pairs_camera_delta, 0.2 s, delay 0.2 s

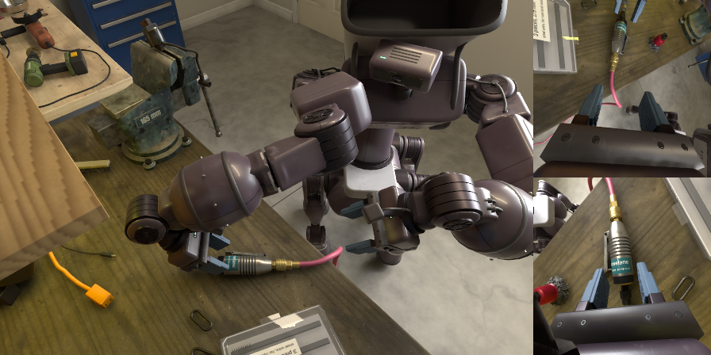R -97 159 740, 65 49 58, 2 75 -66, 45. L 159 96 659, -69 35 63, -4 -89 45, 56. Camera 711, -6 -68 -73

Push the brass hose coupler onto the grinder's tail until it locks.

R: position x=-20 y=-30 z=-59 | L: position x=+8 y=-4 z=-5 rotation rx=+0.1 ry=+0.2 rz=+0.0
